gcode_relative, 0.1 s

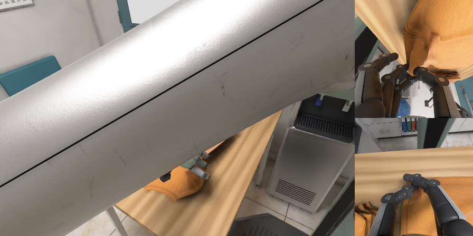R 335 -132 62, -64 -3 -77, -6 100 1, 0, tips 0 0 141, 23 -12 140, 0 13 151, -23 49 147. L 316 131 123, -12 -53 -84, 98 -21 0, 0, tips 0 4 141, 23 -41 146, 0 -12 149, -23 12 141. Base. Camera 84 481 618, 52 -60 -61, -79 -60 -8

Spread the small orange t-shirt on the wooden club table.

T2 G91 G1 X0.4 Y-0.2 Z0.5 A0.2 B-0.1 C3.9 S0.0
